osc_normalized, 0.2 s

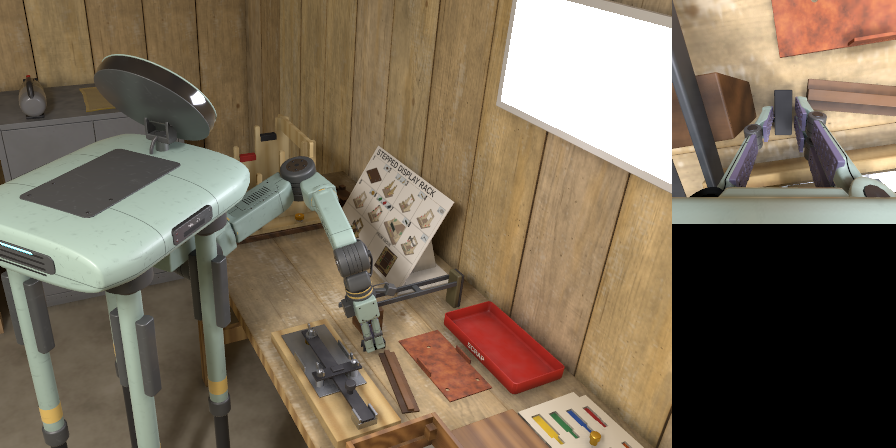R 347 -428 28, 17 -20 -97, -75 -66 1, 27. Base. Camera -869 -853 1051, 80 35 -48, 42 -91 4

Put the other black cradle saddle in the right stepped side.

[0.003, -0.006, -0.014, 0.000, 0.000, 0.000, 0.54, 0.000, 0.000, 0.000]
